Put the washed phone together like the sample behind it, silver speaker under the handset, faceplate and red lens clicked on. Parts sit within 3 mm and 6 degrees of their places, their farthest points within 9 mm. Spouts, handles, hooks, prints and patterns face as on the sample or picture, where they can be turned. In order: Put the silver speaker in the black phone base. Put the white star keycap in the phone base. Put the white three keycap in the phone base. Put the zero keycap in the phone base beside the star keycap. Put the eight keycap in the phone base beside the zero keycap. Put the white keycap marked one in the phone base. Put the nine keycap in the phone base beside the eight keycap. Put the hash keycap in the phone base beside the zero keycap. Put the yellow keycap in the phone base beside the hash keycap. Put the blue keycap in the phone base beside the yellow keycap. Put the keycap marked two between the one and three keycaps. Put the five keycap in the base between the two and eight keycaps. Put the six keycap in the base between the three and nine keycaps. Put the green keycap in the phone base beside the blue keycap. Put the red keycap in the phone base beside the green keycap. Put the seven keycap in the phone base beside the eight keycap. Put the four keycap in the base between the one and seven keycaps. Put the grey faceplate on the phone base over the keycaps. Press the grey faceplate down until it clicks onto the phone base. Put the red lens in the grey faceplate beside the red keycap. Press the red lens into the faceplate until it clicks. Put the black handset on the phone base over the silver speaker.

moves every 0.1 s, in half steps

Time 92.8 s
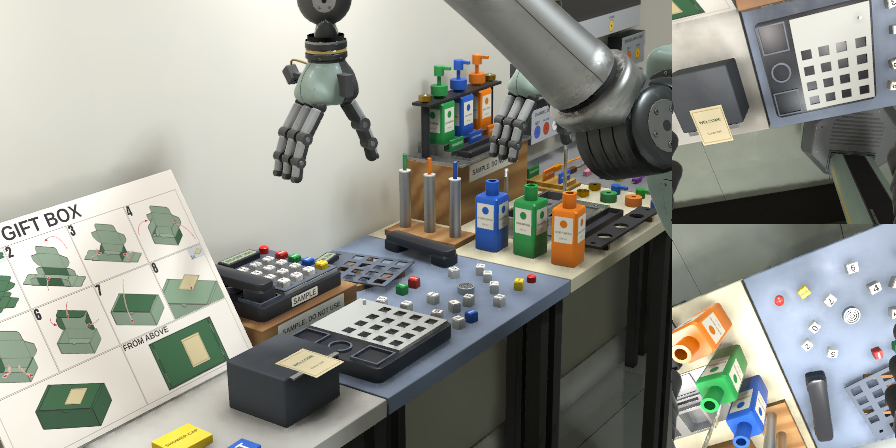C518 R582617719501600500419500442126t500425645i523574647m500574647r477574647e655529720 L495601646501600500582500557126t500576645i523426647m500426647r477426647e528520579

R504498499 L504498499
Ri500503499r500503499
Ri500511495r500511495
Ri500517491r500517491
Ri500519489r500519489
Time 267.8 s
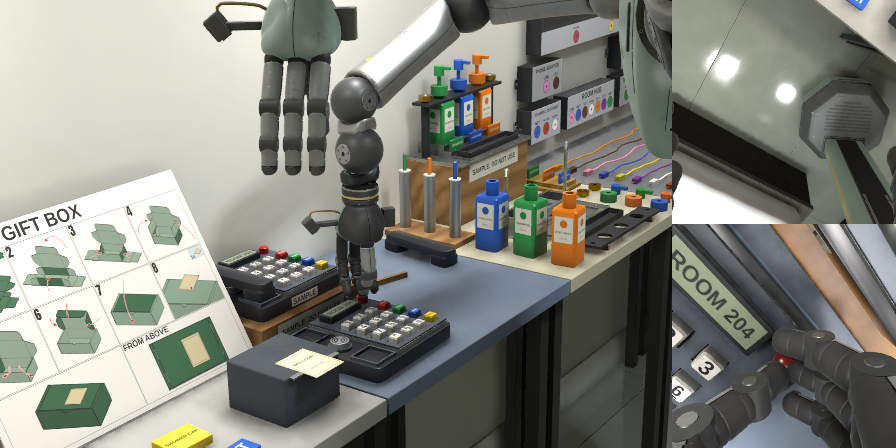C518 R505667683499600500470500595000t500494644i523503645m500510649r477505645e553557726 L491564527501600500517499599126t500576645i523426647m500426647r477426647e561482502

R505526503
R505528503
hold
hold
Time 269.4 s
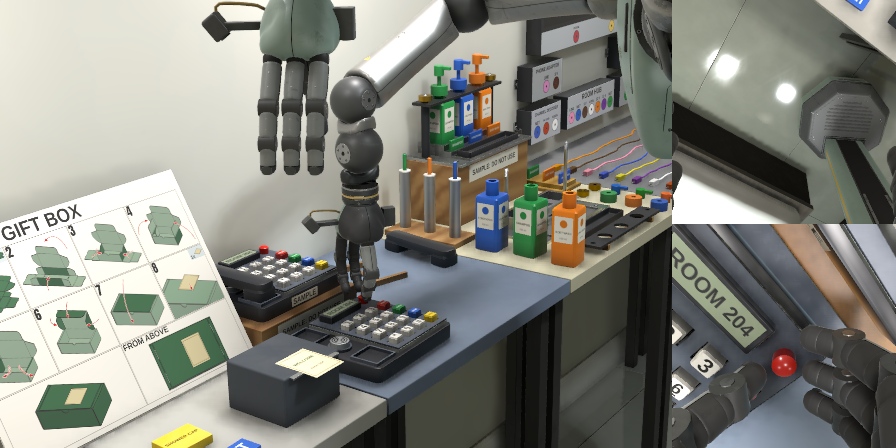C518 R505667683500600500470500595022t500479645i523519647m500519646r477519646e553557726 L490564527501600500517500599126t500576645i523426647m500426647r477426647e561482502

R504510501
R504510499t500503500i500498500m500499500r500499500
R502508500t500506500i500495500m500495500r500495500
hold
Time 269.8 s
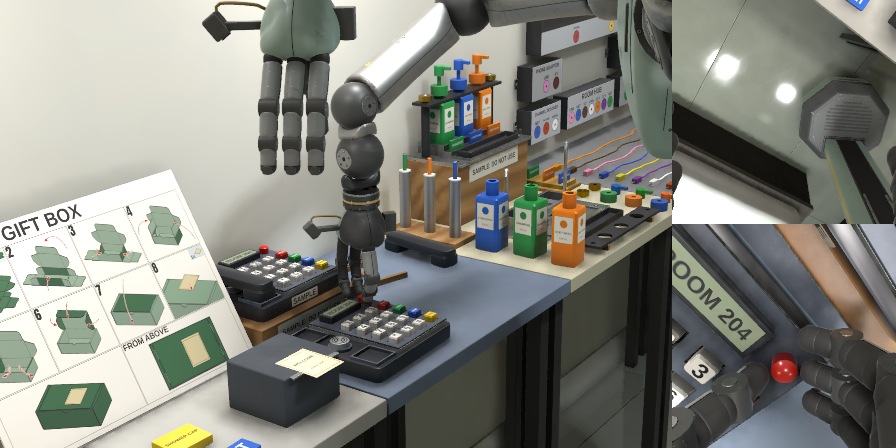C518 R506669683500600500470500595017t500482645i523517647m500517646r477517647e553558726 L490564527501600500517500599126t500576645i523426647m500426647r477426647e561482502

Rt500505500i500495500m500495500r500495500
Rt500502499i500499500m500500499r500500499
Rt500502499r500501500
hold
Rt500503499m500499500r500500501
Rr500499500
Ri500499500
R502496501
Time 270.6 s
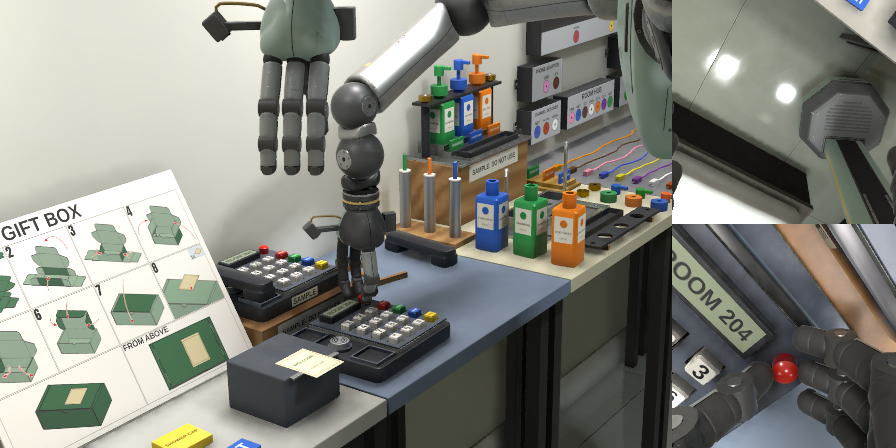C518 R506669683500600500470500595014t500484645i523514647m500516646r477515646e553558726 L490564527501600500517500599126t500576645i523426647m500426647r477426647e561482502

R502494501
R500492502
Rm500499500
Rm500499500
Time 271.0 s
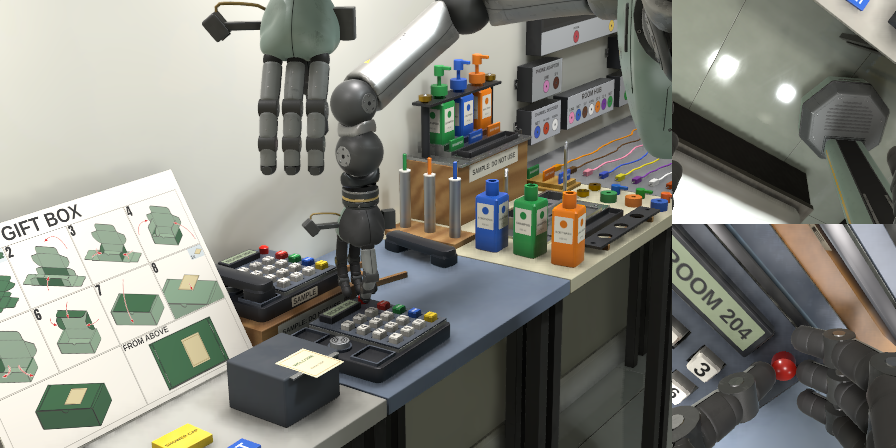C518 R505668683500600500470500595011t500486645i523514647m500515646r477515646e553558726 L490564527501600500517500599126t500576645i523426647m500426647r477426647e561482502

Rm500499500
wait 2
Rt500499500i500501500m500501500r500501500
R502498500t500496500i500504500m500503500r500503500
Rt500493500i500505500m500504500r500505500
R504494501i500505500m500504500
R507480504500502500500e499484502
